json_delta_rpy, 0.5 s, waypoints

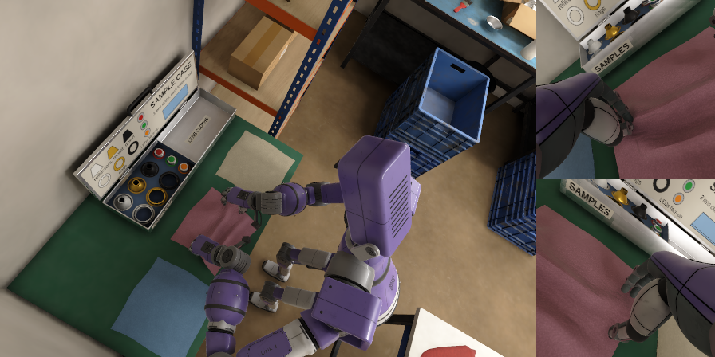R 429 -42 31, 1 0 -100, 100 -7 1, 53, tips 15 12 125, 21 80 126, 4 81 125, -13 80 122. L 442 146 31, 0 0 -100, -100 7 0, 0, tips 17 -49 120, 21 -62 125, 4 -54 124, -12 -57 122. Base. Camera 406 356 1175, -3 -45 -89, -87 -42 25

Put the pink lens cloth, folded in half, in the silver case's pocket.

{"right": {"position": {"x": 0.0, "y": -0.1, "z": 6.9}, "grip": 0.81, "thumb": {"thumb_x": 0.1, "thumb_y": -11.7, "thumb_z": -0.1}, "index": {"index_x": 0.1, "index_y": 13.4, "index_z": -0.7}, "middle": {"middle_x": 0.0, "middle_y": 12.7, "middle_z": -0.1}, "ring": {"ring_x": -0.1, "ring_y": 13.2, "ring_z": 0.0}}, "left": {"position": {"x": 0.0, "y": 0.0, "z": 6.0}, "rotation": {"roll": 0.0, "pitch": 0.0, "yaw": -0.1}, "thumb": {"thumb_x": 0.0, "thumb_y": -9.0, "thumb_z": -4.0}, "index": {"index_x": -0.7, "index_y": 9.2, "index_z": -3.1}, "middle": {"middle_x": 0.0, "middle_y": 3.0, "middle_z": -1.0}, "ring": {"ring_x": 0.0, "ring_y": 1.2, "ring_z": 0.0}}}
